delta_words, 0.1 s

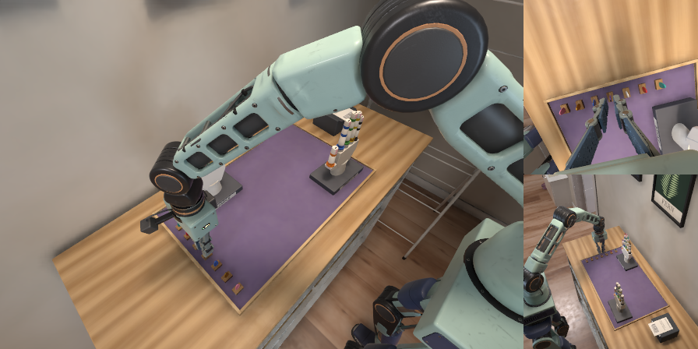R -141 595 292, -1 100 0, -71 -1 71, 15. Base. Camera 658, 0 75 66, 100 0 0

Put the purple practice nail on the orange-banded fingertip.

R down 14 B500500500
